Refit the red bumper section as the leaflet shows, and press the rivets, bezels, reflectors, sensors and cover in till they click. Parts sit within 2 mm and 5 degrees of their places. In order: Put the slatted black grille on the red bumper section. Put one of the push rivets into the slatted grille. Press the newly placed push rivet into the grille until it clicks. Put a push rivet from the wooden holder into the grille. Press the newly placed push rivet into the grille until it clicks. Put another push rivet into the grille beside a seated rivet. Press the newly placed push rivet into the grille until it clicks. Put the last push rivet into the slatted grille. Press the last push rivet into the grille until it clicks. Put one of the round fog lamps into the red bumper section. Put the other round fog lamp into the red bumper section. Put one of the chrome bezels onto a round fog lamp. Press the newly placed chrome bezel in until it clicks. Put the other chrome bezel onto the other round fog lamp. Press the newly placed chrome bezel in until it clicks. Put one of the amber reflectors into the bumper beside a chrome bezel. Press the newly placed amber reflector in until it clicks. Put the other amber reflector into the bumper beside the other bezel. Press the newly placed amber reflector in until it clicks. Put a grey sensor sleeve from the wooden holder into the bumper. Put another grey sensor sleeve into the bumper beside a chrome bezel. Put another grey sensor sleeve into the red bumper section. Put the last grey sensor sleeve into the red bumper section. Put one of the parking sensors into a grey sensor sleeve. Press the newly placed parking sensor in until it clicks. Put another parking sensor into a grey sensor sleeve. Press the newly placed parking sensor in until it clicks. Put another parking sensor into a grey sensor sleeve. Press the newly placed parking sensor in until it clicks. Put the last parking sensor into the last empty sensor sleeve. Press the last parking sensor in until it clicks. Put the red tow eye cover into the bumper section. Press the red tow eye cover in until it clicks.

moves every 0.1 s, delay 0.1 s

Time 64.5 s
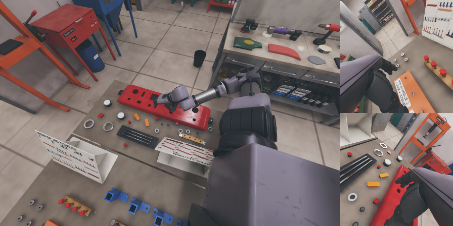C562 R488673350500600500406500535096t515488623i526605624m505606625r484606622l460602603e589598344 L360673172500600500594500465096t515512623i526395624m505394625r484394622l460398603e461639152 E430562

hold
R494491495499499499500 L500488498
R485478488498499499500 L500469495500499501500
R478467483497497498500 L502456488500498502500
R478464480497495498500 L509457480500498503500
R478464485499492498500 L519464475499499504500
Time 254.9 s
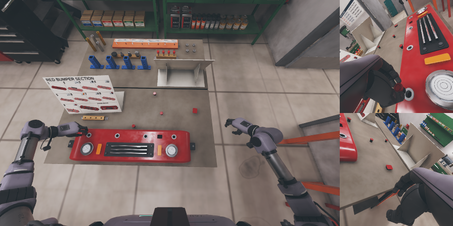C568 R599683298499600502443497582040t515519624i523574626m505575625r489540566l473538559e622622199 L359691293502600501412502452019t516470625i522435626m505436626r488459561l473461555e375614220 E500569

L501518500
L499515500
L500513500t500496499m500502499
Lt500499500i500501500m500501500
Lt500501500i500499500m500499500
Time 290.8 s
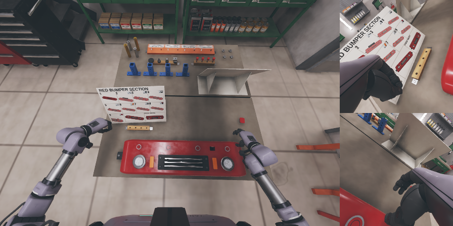C569 R610694280500600502507498600055t515511624i524582625m505582625r489540566l473538559e614623174 L402684292501600502443503418000t515458624i521448625m505448625r488459560l473461555e379623192 E500569

R533499541500503499500
R533499541501503500500
R533500540501503499500
R532500540500503499500
R531500540500503499500
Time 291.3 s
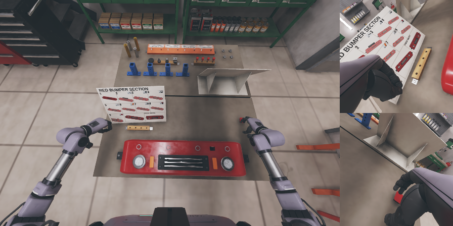C569 R627694300500600502512498599056t515511624i524582625m505582625r489540566l473538559e615630194 L402684292501600502443503418000t515458624i521448625m505448625r488459560l473461555e379623192 E500569

R530500538500503499500
R525500530500503499500
R517500521
R509500511
hold
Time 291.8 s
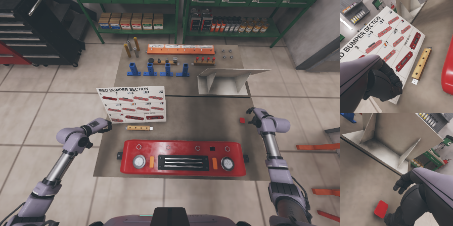C569 R639694316500600502515498599056t515511624i524582625m505582625r489540566l473538559e611633214 L402684292501600502443503418000t515458624i521448625m505448625r488459560l473461555e379623192 E500569

hold
hold
R500511501501499500500
R500524502501497500500
R499534501
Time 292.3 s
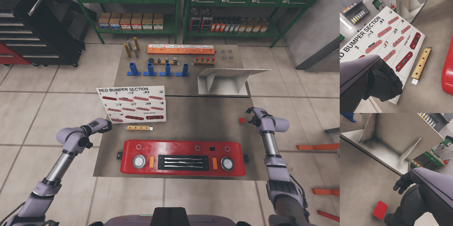C569 R639697317500600503514497599056t515511624i524582625m505582625r489540566l473538559e609634216 L402684292501600502443503418000t515458624i521448625m505448625r488459560l473461555e379623192 E500569

R500535501500498500500
R500532500
R500525500
R500518500
R500513500
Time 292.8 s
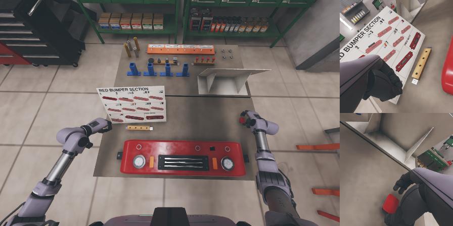C569 R639712317500600503512497599056t515511624i524582625m505582625r489540566l473538559e603637223 L402684292501600502443503418000t515458624i521448625m505448625r488459560l473461555e379623192 E500569

R500506500
hold
R501500500
Rt500504500i500497500m500496500
R500500500t500507500i499493500m500493500
Rt500510500i499490500m500490500
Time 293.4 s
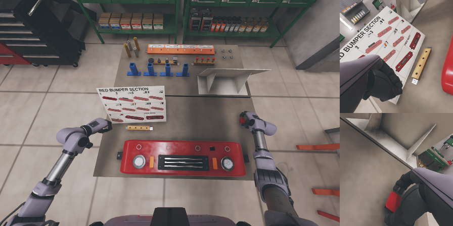C569 R639715317500600503512497599055t515512624i524581625m505582625r489540566l473538559e601638225 L402684292501600502443503418000t515458624i521448625m505448625r488459560l473461555e379623192 E500569

Rt500511500i499489500m500490500
Rt500501500i500499500m500499500
Rt501505499i500500499m500500499r500500498l500500498
Rr500500497
Rt501507499i500496500m500496499r500500497l500500497
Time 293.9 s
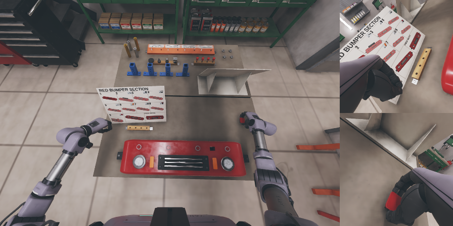C569 R639715317500600503512497599042t515518625i523575625m505574626r489540565l473538559e601638225 L402684292501600502443503418000t515458624i521448625m505448625r488459560l473461555e379623192 E500569

R500496500r500500497
R500490500r500500497l500500498
R501482500l500501498
R500475500r500501498
R500468500
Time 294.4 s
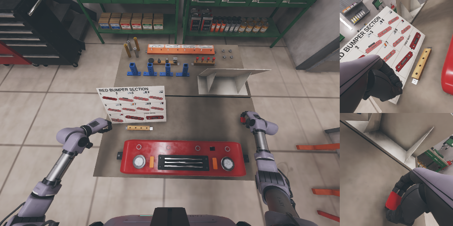C569 R639711317500600503512497599040t515519624i523574626m505574625r489540561l473538555e603637223 L402684292501600502443503418000t515458624i521448625m505448625r488459560l473461555e379623192 E500569

R500464500
R501466500
R500473500
R499484500
hold
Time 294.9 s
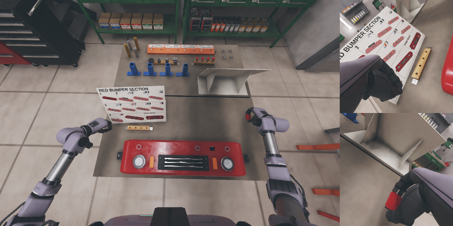C569 R639695317501600503512497599040t515519624i523574626m505574625r488541559l473539554e610634216 L402684292501600502443503418000t515458624i521448625m505448625r488459560l473461555e379623192 E500569

R500498500
hold
hold
R493500494500495500500
R485500488500489500500
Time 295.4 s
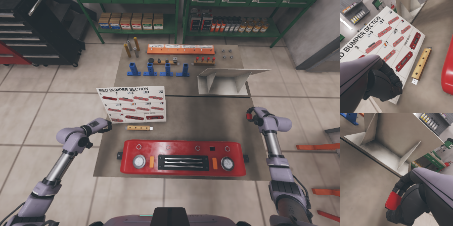C569 R639693317500600503511497599040t515519624i523574626m505574625r488541559l473539554e611633215 L402684292501600502443503418000t515458624i521448625m505448625r488459560l473461555e379623192 E500569

R479501482500484500500
R476501480500482500500
R473500479500481500500
R473500479500481501500
R473500479500480501500
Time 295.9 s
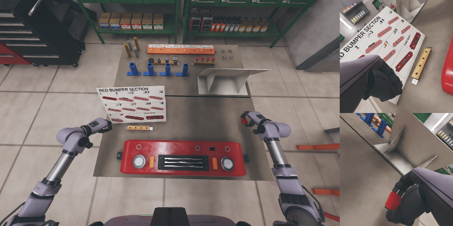C569 R627693307500600503482497598040t515519624i523574626m505574625r488541559l473539554e616630206 L402684292501600502443503418000t515458624i521448625m505448625r488459560l473461555e379623192 E500569

R473500479500480501500
R473500478499480501500
R473500478499480501500
R473499478500480500500
R472500478500480501500t499506499i500496499l500501499
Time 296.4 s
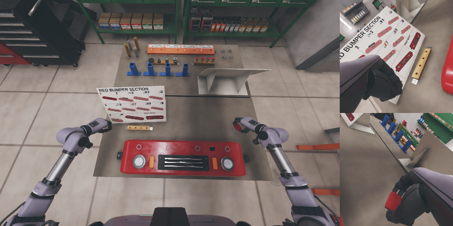C569 R614693296499600503449497586040t515519624i523574626m505574625r488541559l473539554e620624198 L402684292501600502443503418000t515458624i521448625m505448625r488459560l473461555e379623192 E500569

R472500478500480501500
R473500479499480501500
R473500479499481500500
R473500479500481500500
R473500478500480500500
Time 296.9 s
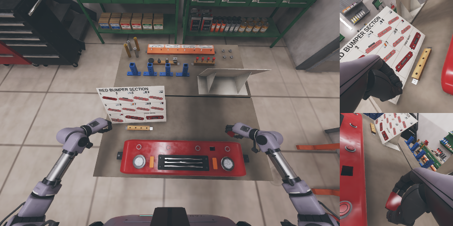C569 R599693285498600502423497563040t514518624i523573625m505574625r488541559l472539553e622622194 L402684292501600502443503418000t515458624i521448625m505448625r488459560l473461555e379623192 E500569

R473500479499480501500
R473500479499481501500t502507500
R473500479499481500500
R473500478500480500500
R473500479500480500500
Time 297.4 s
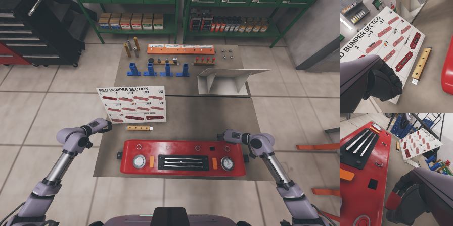C569 R585693274498600501406498533040t515518625i523574625m505573625r488541559l472539553e619625190 L402684292501600502443503418000t515458624i521448625m505448625r488459560l473461555e379623192 E500569

R474500479499481500500
R474500480499482500500
R478500484499485501500
R485500488499489500500
R492500494500494500500
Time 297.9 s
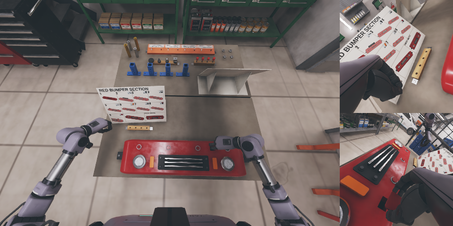C569 R573693264497600500400497502040t515518625i523574625m505573625r488541559l472539553e609633188 L402684292501600502443503418000t515458624i521448625m505448625r488459560l473461555e379623192 E500569

R497500498500498500500
hold
hold
R500510500
R500519500499500500500
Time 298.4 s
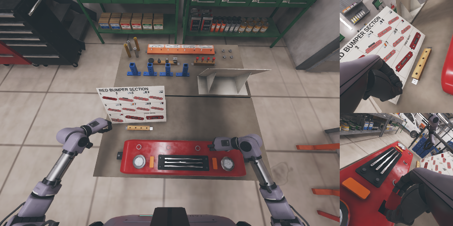C569 R572693263497600500400497499040t515518625i523574625m505573625r488541559l472539553e607635187 L402684292501600502443503418000t515458624i521448625m505448625r488459560l473461555e379623192 E500569

R498520500
R499516501
R501513500
R501511499t500505499i500498500m500498500
R500506500t500502500i500499500m500499500
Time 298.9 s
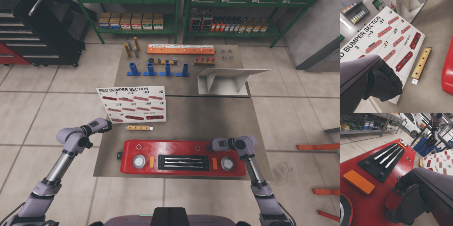C569 R572702263497600499400497499040t515518625i523574625m505573625r488541559l472539553e600640188 L402684292501600502443503418000t515458624i521448625m505448625r488459560l473461555e379623192 E500569

Rt500499500i500501500m500501500
R500500500
Rt500499500i500501500m500501500
R500499500t500499500i500501500m500501500
Rt500496500i500503500m500503500
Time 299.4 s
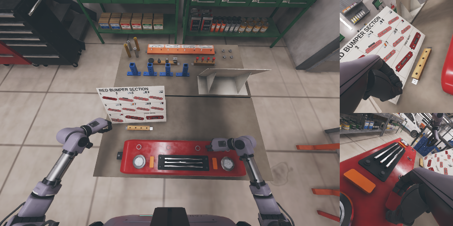C569 R571703263497600499400497499043t515517625i523575625m505575626r488541559l472539553e599640188 L402684292501600502443503418000t515458624i521448625m505448625r488459560l473461555e379623192 E500569

R501495500500502500500t500495500i500504500m500505500r500499502l500499502
R501492500500503500500t500504500i500497500m500497500r500499507l501498506
R501493500500503500500t500510500i499492500m500492500
R500497500t500513500i499489500m500489500
Rt500512500i499490500m500489500
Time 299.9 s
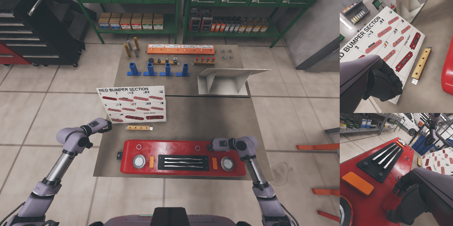C569 R572700263498600499400498503036t515521625i523572626m505572626r489540566l473537559e601639187 L402684292501600502443503418000t515458624i521448625m505448625r488459560l473461555e379623192 E500569

Rt500511500i499490500m500489500
Rt500506500i499494500m500494500
Rt500505499i500495499m500495499
Rt501505498r500500499
Rt501506498i500497499m500497499r500500497l500500498
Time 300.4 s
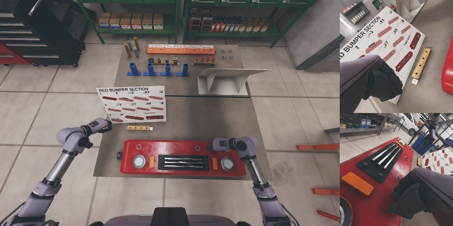C569 R572700263497600500400497503011t515534624i522560625m505559625r489540566l473537559e601639187 L402684292501600502443503418000t515458624i521448625m505448625r488459560l473461555e379623192 E500569

R500502500t500499500i500501500m500499500r500499500l500501500
R500505500t500502500i500499500m500499500r500500499l500500499
R500507500r500501498l500500498
R500507500t500503499m500499499r500500497
R500505500t499498501i500500501m500501501r500500502l500500502
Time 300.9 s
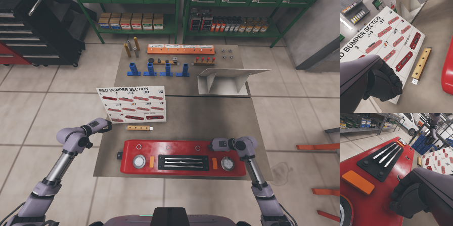C569 R572702263497600500400497503005t516538623i521558625m505557625r489541563l473538557e600639187 L402684292501600502443503418000t515458624i521448625m505448625r488459560l473461555e379623192 E500569

Rt499496502
Rt499499501m500499500l500500502
Rt500502499i500499499r500500498l500500498
R499503499t500501499i500499499m500499499r500500497
R500491499t499491501i501508501m500509501r500500498l500500499
R501478501t499474503i502524503m500521503r500500501l500500501
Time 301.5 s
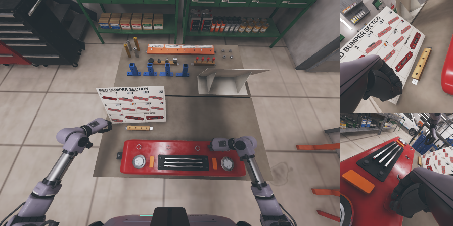C569 R572702263498600499400498503003t516539623i521557625m505556625r489540564l473538558e600640187 L402685292501600502443503418000t515458624i521448625m505448625r488459560l473461555e379623192 E500569

R506472508500506500500t499464501i503533501m500533501r500500503l500500502
R511475515500512500500t500471499m500524499
R514479519500516501500i501514498m500516498
R516482520501517501500
R518484522501518500500t500498500
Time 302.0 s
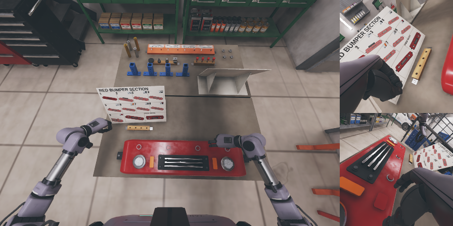C569 R575691268498600500401498516075t515501624i525592626m505591626r489540566l473538559e612631188 L402684292501600502443503418000t515458624i521448625m505448625r488459560l473461555e379623192 E500569

R517485522500518500500
R517484523500518500500
R517484522501518500500
R518484522501518500500
R517485522500518500500
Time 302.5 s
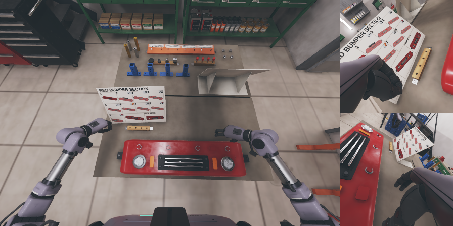C569 R584682279498600501412498547080t515499624i525594625m505594625r489540566l473538559e623619192 L402684292501600502443503418000t515458624i521448625m505448625r488459560l473461555e379623192 E500569

R517485522500518500500
R517484522501518500500
R517485521501517500500
R515486520500516500500
R513489517500513499500
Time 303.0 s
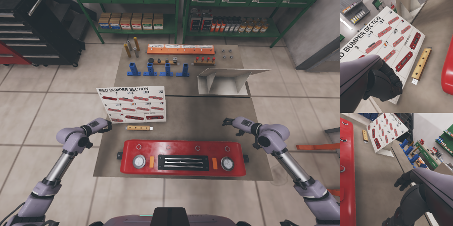C569 R593674291498600501431497572080t515499624i525594625m505594625r489540566l473538559e629612196 L402684292501600502443503418000t515458624i521448625m505448625r488459560l473461555e379623192 E500569

R509492512500510499500
R505496506
R502498502501502500500
hold
hold
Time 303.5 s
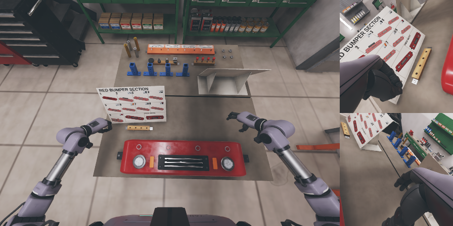C569 R598671296498600502443498582080t515499624i525594625m505594625r489540566l473538559e629612197 L402684292501600502443503418000t515458624i521448625m505448625r488459560l473461555e379623192 E500569

R499501500
Lt500507501i501492502m500491502r500500501l500500501
Lt500527502i502474502m500476502r500501504l500501503
Lt500536501i503464500m500467501r500501505l500501504
Lt500532499i502474499
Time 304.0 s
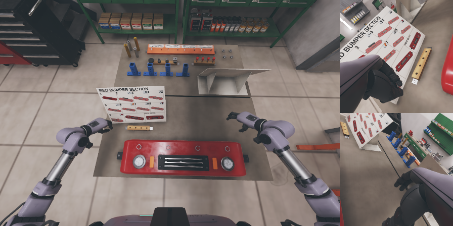C569 R597671296498600502443497582080t515499624i525594625m505594625r489540566l473538559e629612197 L402684292501600502443503418015t515468626i522437627m505437627r489459562l473462556e379623192 E500569

Li502483498m500482498r500500502l500500502
hold
hold
hold
hold
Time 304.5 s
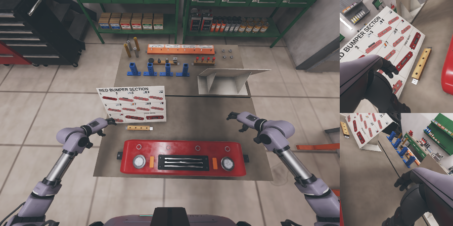C569 R597671296498600502443497582080t515499624i525594625m505594625r489540566l473538559e629612197 L402684292501600502443503418078t515500625i525407626m505407625r489460566l473462560e379623192 E500569

hold
hold
L501500500
hold
hold
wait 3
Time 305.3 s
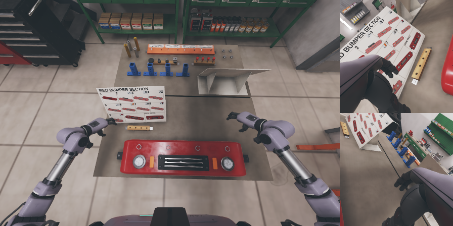C569 R597671296498600502443497582080t515499624i525594625m505594625r489540566l473538559e629612197 L402684292501600502443503418078t515500625i525407626m505407625r489460566l473462560e380624192 E500569

hold
hold
hold
hold
hold
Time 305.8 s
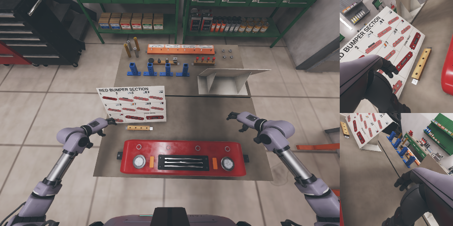C569 R597671296498600502443497582080t515499624i525594625m505594625r489540566l473538559e629612197 L402684292501600502443503418078t515500625i525407626m505407625r489460566l473462560e380624192 E500569

done
